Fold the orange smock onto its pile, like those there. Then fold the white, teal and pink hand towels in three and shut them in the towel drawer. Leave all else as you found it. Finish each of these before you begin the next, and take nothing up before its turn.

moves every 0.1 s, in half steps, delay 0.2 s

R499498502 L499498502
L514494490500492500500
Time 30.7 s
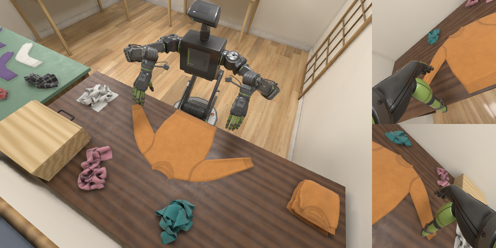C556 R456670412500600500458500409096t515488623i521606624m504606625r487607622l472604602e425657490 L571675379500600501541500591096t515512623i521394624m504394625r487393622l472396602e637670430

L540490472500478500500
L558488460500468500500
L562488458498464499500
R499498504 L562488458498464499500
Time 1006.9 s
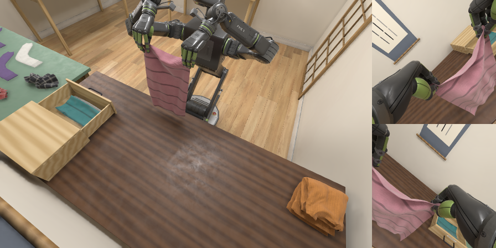C556 R462612432496596474466474410000t513550623i523552626m502554627r488547621l472549610e433624506 L507612406482597482568526569000t514459621i521453625m504455625r487454622l473452609e601607428

hold
hold
hold
hold
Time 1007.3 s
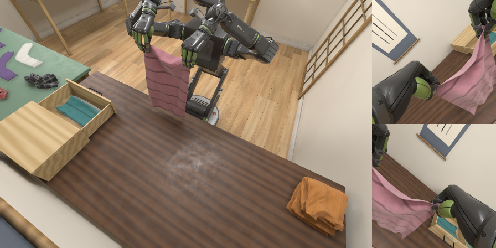C556 R462612432496596474466474410000t513550623i523552626m502554627r488547621l472549610e433624506 L507612406482597482568526569000t514459621i521453625m504455625r487454622l473452609e601607428

hold
hold
hold
hold
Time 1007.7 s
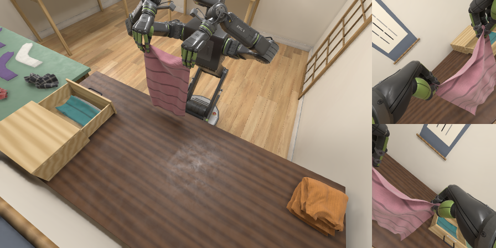C556 R462612432496596474466474410000t513550623i523552626m502554627r488547621l472549610e433624506 L507612406482597482568526569000t514459621i521453625m504455625r487454622l473452609e601607428

hold
R510498520504496501500e495490514 L512498518500504497500
R518498537506492502500e490480527 L524498535501508496500
R521496550506490502500e487476535 L530498544503508495500
R521496550506490502500e489474536 L530498544503508495500
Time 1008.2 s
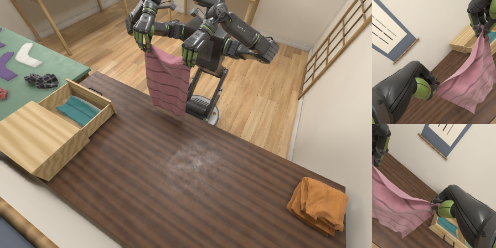C556 R463612434496597475468475409000t513550623i523552626m502554627r488547621l472549610e433623507 L508612408483597483570525567000t514459621i521453625m504455625r487454622l473452609e601607428

R521496547506490502500e491476533 L527500541503508495500
R520498544509490501500e493480530 L528500540503508495500
R521502542509490501500e494484525 L528502540505508496500
R521506542506490502500e493488527 L526508539505508496500
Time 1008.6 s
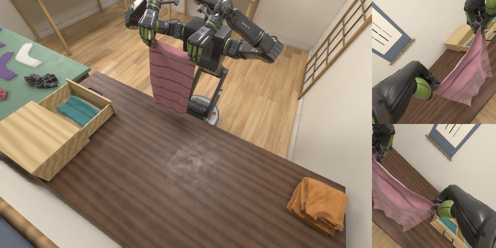C556 R468612444496598479475479406000t512550623i523552626m502554627r488547621l472549610e430618515 L515612418485598486574521564000t514459621i521453625m504455625r487454622l473452609e606607429

R520514541506494502500e492490529 L525516537503506495500
R518524537506498499500e491498523 L522524535503502495500
R516532533506500499500e490506517 L518532530503500495500
R515538528506500499500 L516538526
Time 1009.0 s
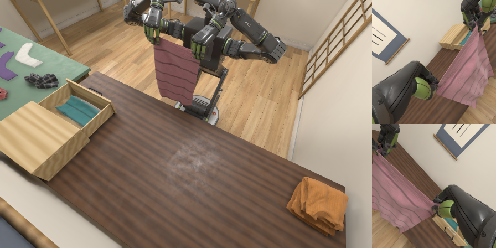C556 R473615454496599484480484403000t512550623i523552626m502554627r488547621l472549610e428615522 L520616427488599490578516561000t514459621i521453625m504455625r487454622l473452609e612608430

R510544520 L512544518
R508546513 L509546511
R504550508 L504550508
R501550506 L504552505501500498500
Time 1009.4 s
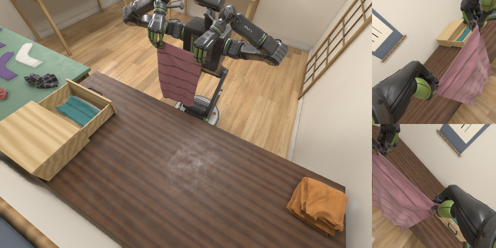C556 R475623458497599486480486403000t512550622i523552626m502554627r488547621l472549610e426618524 L523624431489599491578515561000t514459621i521453625m504455625r487454622l473452609e614610430

R501552506 L502552504
R501548506 L502548504
R500528503 L503528502e510510500
R500508503 L502508501e506500502
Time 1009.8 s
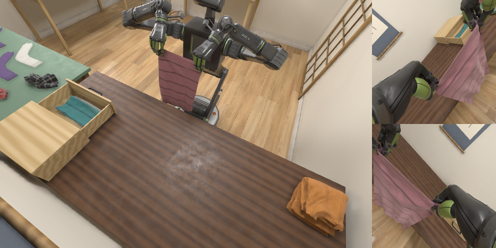C556 R475636459497599486480486403000t512550622i523552626m502554627r488547621l472549610e423625526 L523637431489599491578514561000t514459621i521453625m504455625r487454622l473452609e617616427

hold
R500498503
hold
L502498501
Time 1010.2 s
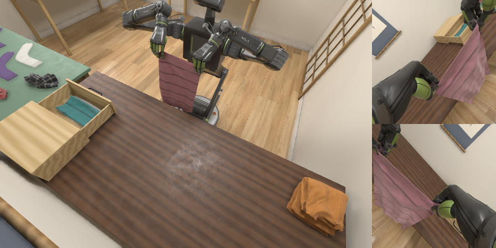C556 R475637459497599486480486403000t512550622i523552626m502554627r488547621l472549610e423626526 L523638432489599491578514561000t514459621i521453625m504455625r487454622l473452609e617616428

hold
hold
hold
hold
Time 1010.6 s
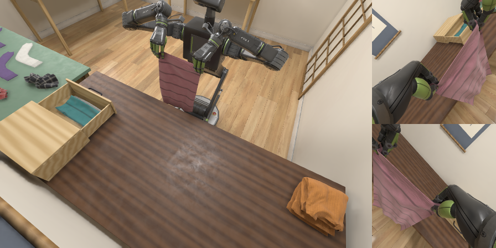C556 R475638459497599486480486403000t512550622i523552626m502554627r488547621l472549610e423626526 L523638431490599491578514561000t514459621i521453625m504455625r487454622l473452609e617616428

hold
hold
hold
hold
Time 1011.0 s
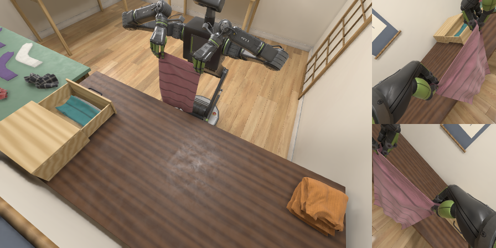C556 R475637459497599486480486403000t512550622i523552626m502554627r488547621l472549610e423626526 L523638431490599491578514561000t514459621i521453625m504455625r487454622l473452609e617616428

R490508483500496500500 L490506483499504502500
R478516465498494499500 L480516463499506502500
R473522456 L475522455499508502500
R473522456497496500500 L475520455498508503500
R474522457497494500500 L475518455498508503500
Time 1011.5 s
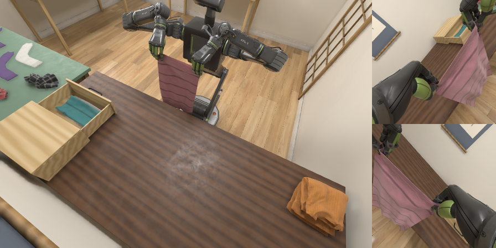C556 R472640454497599486482486403000t512550622i523552626m502554627r488547621l472549610e422630525 L520641426489599491579514559000t514459621i521453625m504455625r487454622l473452609e616619426

R476520458497494500500 L476518458499508504500
R475522460496494499500 L476520458498508503500
R475524460496494499500 L477522457499508502500e490514493
R476524461e498518496 L477524459498504503500
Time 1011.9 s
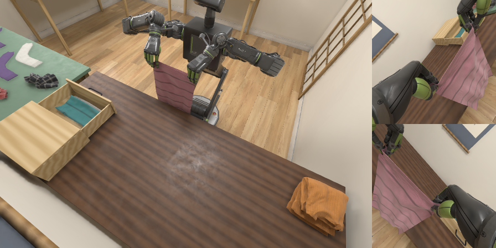C556 R467644445498599485485485402000t512550622i523552626m502554627r488547621l472549610e422633524 L515645418486599491582516555000t513459621i521453625m504455625r487454622l473452609e615623424

R478526462496498502500e498512499 L480524463
R478526465494500501500e498516499 L480526466498500503500
R479530468494500501500 L481528464497500505500
R480528466494500501500 L481528464
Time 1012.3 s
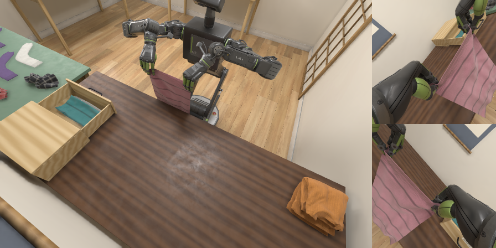C556 R462651435498598482487482402000t512550622i523552626m502554627r488547621l472549610e421638523 L510651408484598490583518552000t514459621i521453625m504455625r487454622l473452609e612627422

R480530466 L480530466498502503500
R480530466496500499500 L480530466497502505500
R480528466494500501500 L481528464
R480528466494498501500 L481528464498500503500
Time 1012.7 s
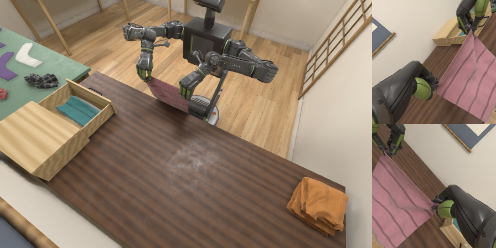C556 R458657429498598480487480403000t512550622i523552626m502554627r488547621l472549610e421642521 L506657401482598489583521552000t514459621i521453625m504455625r487454622l473452609e610630421

R480530466494498501500 L481530464498500503500
R477532466494500501500 L480532466497500505500
R480536466493500500500 L480534466495500507500
R478536465492500501500 L480536463494500508500
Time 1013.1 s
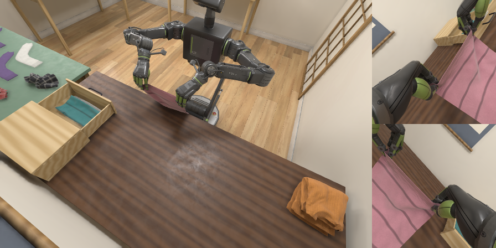C556 R453663421497597477487477404000t512550623i523552626m502554627r488547621l472549610e422646519 L501663393480597488583523551000t514459621i521453625m504455625r487454622l473452609e607635419

R478536465492500501500 L480536463497500508500e486520495
R478538465492500501500 L481538464497500508500
R480538466492500501500 L481536464495500507500
R480538466492500501500 L480538463495500507500
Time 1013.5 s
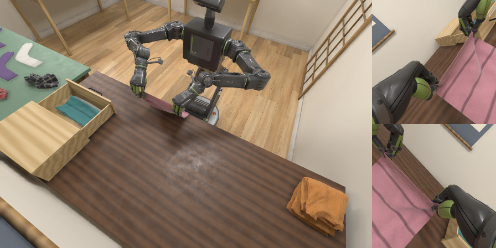C556 R448672411497596472487472405000t512550623i523552626m502554627r488547621l472549610e423652517 L496672384475596485581529551000t514459621i521453625m504455625r487454622l473452609e603640418

R478536465492498501500 L480536463494500508500
R478538465490498500500 L481538464494500508500
R477540466489500502500 L480538466494500508500
R479540468489500502500 L480538466494500508500
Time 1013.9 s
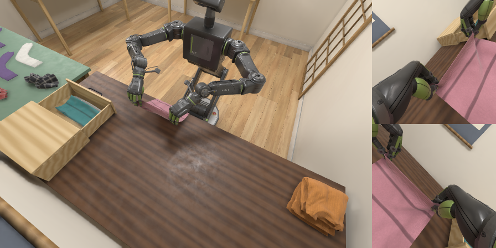C556 R444681403496594467488467406000t512550623i523552626m502554627r488547621l472549610e425658514 L492681376471594482580534550000t514459621i521453625m504455625r487454622l473452609e599646417

R480538466489500502500e513520482 L481538464494500508500
R479538468489500502500 L483538466493500510500
R481534469489500502500 L482536467493500510500
R481532472492500501500 L483530468494500508500
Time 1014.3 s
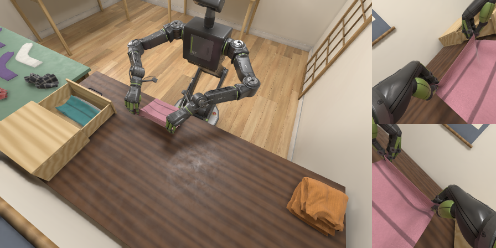C556 R440689397495592461488461409000t512550623i523552626m502554627r488547621l472549610e427662512 L488689369466592479578539549000t514459621i521453625m504455625r487454622l473452609e595651417

R483528473492500501500 L484526471495500507500
R484526474493500500500 L485526472497500505500e470508503
R486522475493500500500 L486524475497500505500
R485520477492500501500 L486520475495500507500
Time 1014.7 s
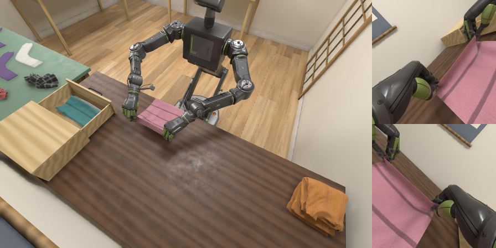C556 R435697389494589455488455412000t512550623i523551626m502554627r488547621l472549610e431667507 L483697361461589476575546547000t514459621i521453625m504455625r487454622l473452609e587656417

R486520478493500503500 L488520479498500506500
R492514487 L494512488498500503500
hold
R500496503
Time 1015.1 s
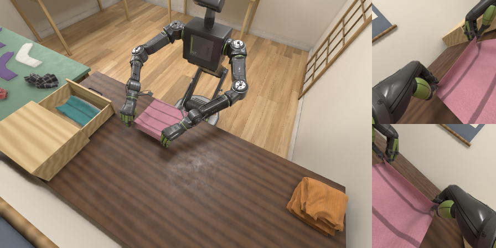C556 R432701384494587452488451414000t512550623i523551626m502554627r488547621l472549610e434669504 L480701356458587474574549546000t514459621i521453625m504455625r487454622l473452609e583658418

hold
hold
R500498503
hold
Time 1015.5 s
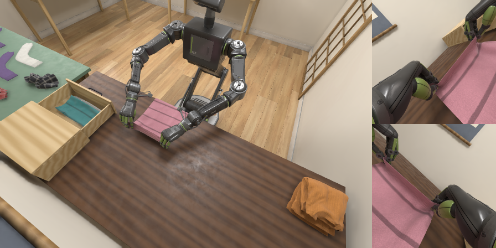C556 R432702383494587451489451414000t512550623i523551626m502554627r488547621l472549610e435669504 L480702355458587474574550546000t514459621i521453625m504455625r487454622l473452609e582659418

hold
hold
hold
hold
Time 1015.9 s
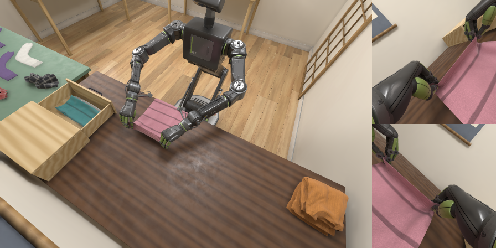C556 R432702383494587451489451414000t512550623i523551626m502554627r488547621l472549610e435669504 L480702355458587474574550546000t514459621i521453625m504455625r487454622l473452609e582659418

hold
hold
hold
hold
hold
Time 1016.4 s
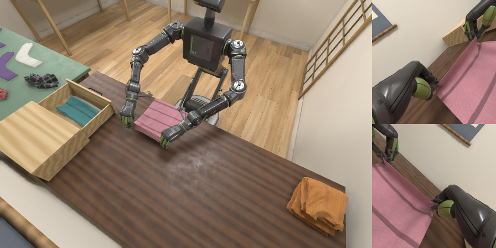C556 R432702383494587451488451414000t512550623i523551626m502554627r488547621l472549610e435669504 L480702355458587474574550546000t514459621i521453625m504455625r487454622l473452609e582659418

hold
hold
hold
hold
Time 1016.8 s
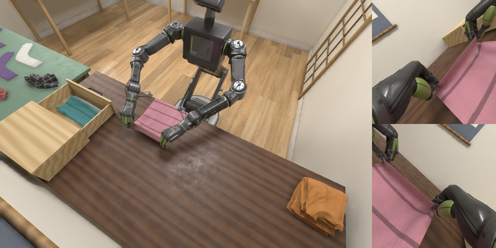C556 R432702383494587451488451414000t512550623i523551626m502554627r488547621l472549610e435669504 L480702355458587474574550546000t514459621i521453625m504455625r487454622l473452609e582659418

R494498501497500500500 L494498498499500502500
R488498499496500499500 L487498493499498504500
R485500497496500499500 L483498493498498503500
R485498497496500502500 L483496493498500503500
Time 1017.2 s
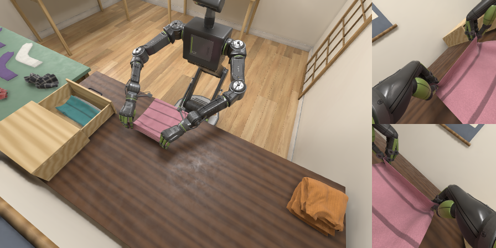C556 R430702382494586450488450414000t512550623i523551626m502554627r488547621l472549610e435669504 L478702354457586473573551546000t514459621i521453625m504455625r487454622l473452609e580659418

R488498496494500501500 L483496493498500503500
R488498496494498501500 L483498493498500503500
R487500498 L483498493498500503500
R488498499496500502500 L486498492498500503500
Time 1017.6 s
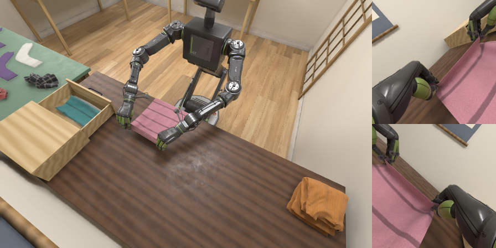C556 R427702381493585448488447416000t512550623i523551626m502554627r488547621l472549610e435669503 L475702352455585472572553546000t514459621i521453625m504455625r487454622l473452609e575661419

R494498501 L494498498498500503500
hold
hold
hold
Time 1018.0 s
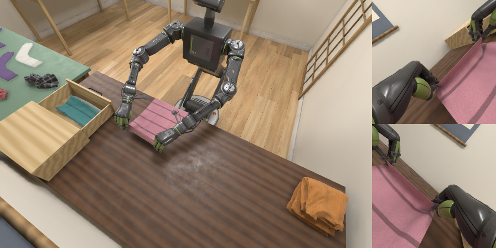C556 R425703380493584446489446417000t512550623i523551626m502554627r488547621l472549610e436668502 L472703350453584471571555545000t514459621i521453625m504455625r487454622l473452609e570665421

hold
hold
hold
hold
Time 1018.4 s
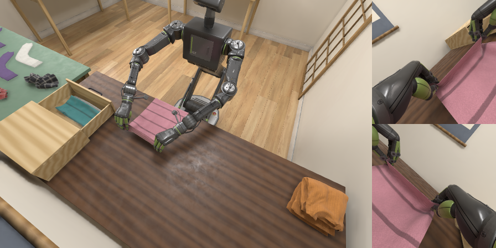C556 R425703380493584446489446417000t512550623i523551626m502554627r488547621l472549610e436668502 L472703350453584471571555545000t514459621i521453625m504455625r487454622l473452609e570665421

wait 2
R502498501497500500500 L502496501499500502500
R500498497496500499500 L500498500498500503500
R500498497496500499500 L498498499498500503500
R500496497494500501500 L498496499498500503500
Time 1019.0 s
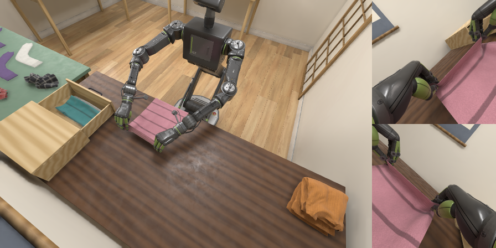C556 R425703380493583445489445417000t512550623i523551626m502554627r488547621l472549610e436669502 L472702350453583471570556545000t514459621i521453625m504455625r487454622l473452609e569666422

R500498500494500501500 L498496499498500503500
R500498500494500501500 L500498500497500505500
L502496501
hold
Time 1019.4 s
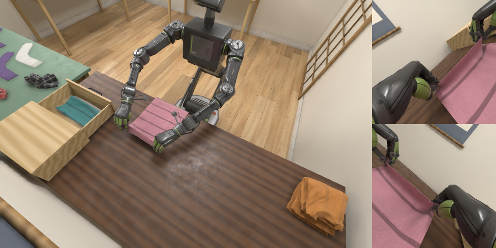C556 R424703379492582443489442419000t512550623i523551626m502554627r488547621l472549610e437669501 L471703349451582470569557544000t514459621i521453625m504455625r487454622l473452609e568668423

hold
hold
hold
R506484512503498500500 L507484515500502497500
R511472523 L510472524501504496500
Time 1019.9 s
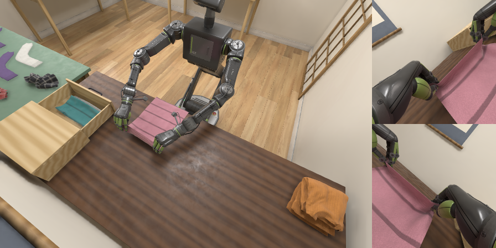C556 R424703378492581442489441420000t512550623i523551626m502554627r488547621l472549610e437670501 L471703348450581469568559544000t514459621i521453625m504455625r487454622l473452609e567669423

R512466528503498500500 L515466528501506496500
R513472529504498501500 L513470529502506497500e535456486
R513472527503498500500 L515474530e533452484
R514478525 L519480531501500498500e538462488
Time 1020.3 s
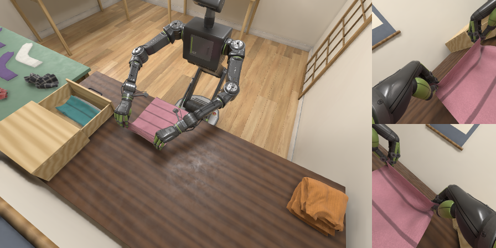C556 R426698382493582444490443418000t512550623i523551626m502554627r488547621l472549610e434669505 L472698352451582471571557542000t514459621i521453625m504455625r487454622l473452609e573664420

R516482526 L520484534e537488492
R516484529 L519484536
R515486528 L519484536
R515492528 L518490533
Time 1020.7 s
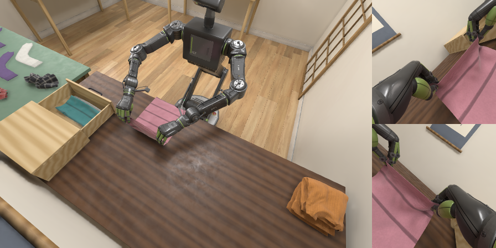C556 R429693388493583444490444418000t512550623i523551626m502554627r488547621l472549610e430669511 L476693359452583471572556542000t514459621i521453625m504455625r487454622l473452609e583657417

R516494526497498500500 L518494530499502502500
R516500526494498501500 L518502530497502505500
R516504526494500501500 L518506530497500505500
R514508525494500501500 L518508530497500505500
